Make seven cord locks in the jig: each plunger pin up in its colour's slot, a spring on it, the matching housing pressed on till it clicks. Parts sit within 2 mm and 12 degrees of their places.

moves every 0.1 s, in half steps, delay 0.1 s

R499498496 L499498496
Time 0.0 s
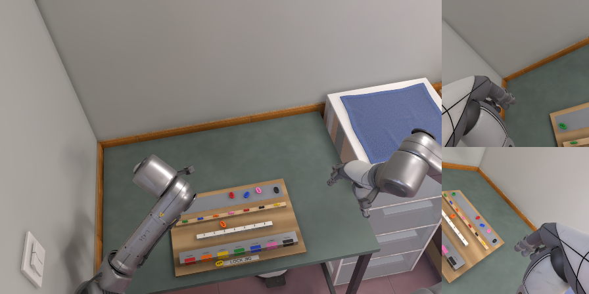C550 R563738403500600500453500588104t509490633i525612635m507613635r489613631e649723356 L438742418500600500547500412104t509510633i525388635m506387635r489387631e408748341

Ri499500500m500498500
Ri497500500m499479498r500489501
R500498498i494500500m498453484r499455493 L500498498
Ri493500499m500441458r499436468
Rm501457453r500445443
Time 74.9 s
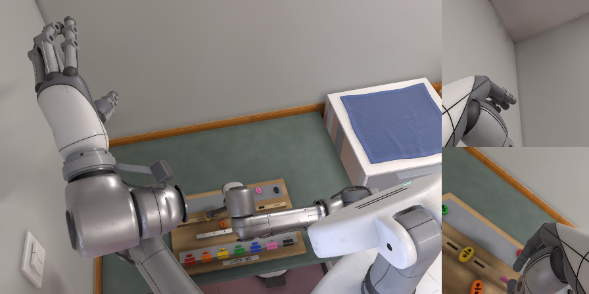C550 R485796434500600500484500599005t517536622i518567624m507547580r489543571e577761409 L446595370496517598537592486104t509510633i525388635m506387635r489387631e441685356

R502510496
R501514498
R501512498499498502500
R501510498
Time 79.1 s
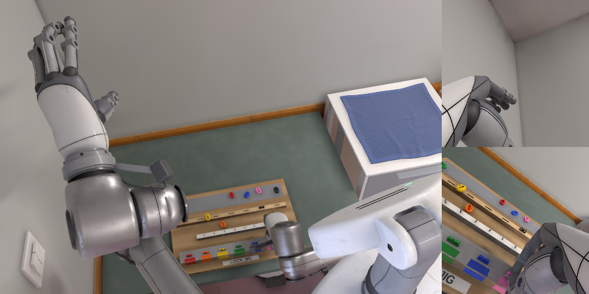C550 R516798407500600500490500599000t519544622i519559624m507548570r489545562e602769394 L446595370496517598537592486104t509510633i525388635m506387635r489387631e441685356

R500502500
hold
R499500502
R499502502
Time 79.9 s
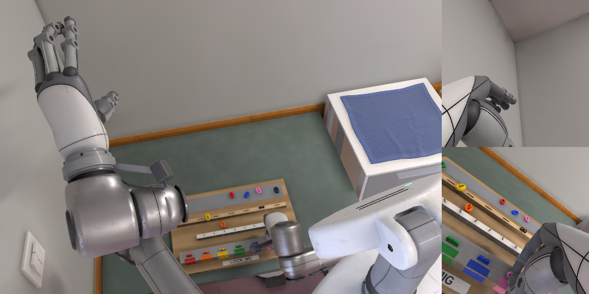C550 R515798407500600500490500599000t519544621i519559624m507548570r489545562e603769394 L446595370496517598537592486104t509510633i525388635m506387635r489387631e441685356

hold
hold
hold
Rt500503499i500497499
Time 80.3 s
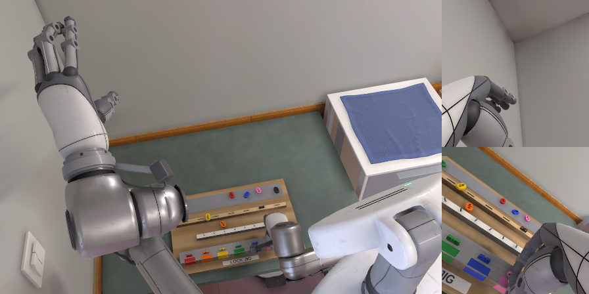C550 R515798407500600500490500599000t519544621i519559624m507548570r489545562e603769394 L446595370496517598537592486104t509510633i525388635m506387635r489387631e441685356

Rt500501500i500499500
Rt500499500i500501500
hold
Rt500499500i500501500
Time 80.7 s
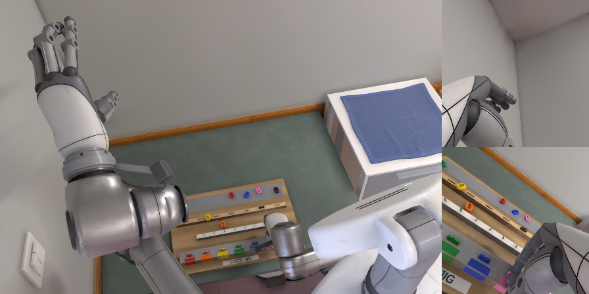C550 R515798407500600500490500599000t518542622i519559624m507548570r489545562e603769394 L446595370496517598537592486104t509510633i525388635m506387635r489387631e441685356

Rt500499500i500501500
Rt499497500i499504500
Rt499494500i499507500m500500502r500499503
Ri499507500m500499505r500499506
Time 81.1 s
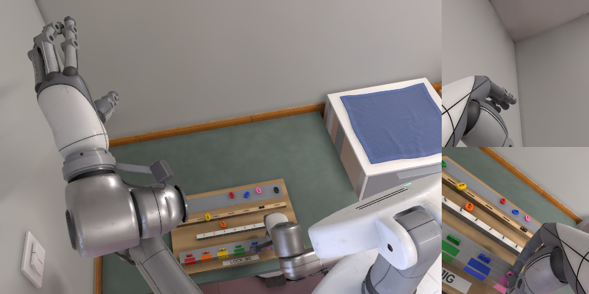C550 R515799407500600500490500599000t518540622i519562623m507548570r489545562e603769394 L446595370496517598537592486104t509510633i525388635m506387635r489387631e441685356

Ri499506500r500498507
Rr500499506
R501494498i500502501m500500502
R500490500m500500502r500500502
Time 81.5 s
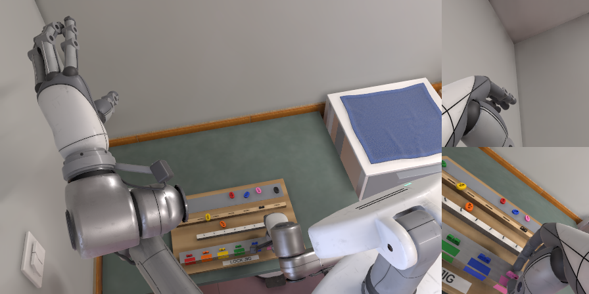C550 R515799407500600500490500599006t517536622i518568623m507547575r489543569e603769394 L446595370496517598537592486104t509510633i525388635m506387635r489387631e441685356

R499484502i500498501m500500505
R499482508i500497500r500500501
R496486531e496488526
R492492557500498500500
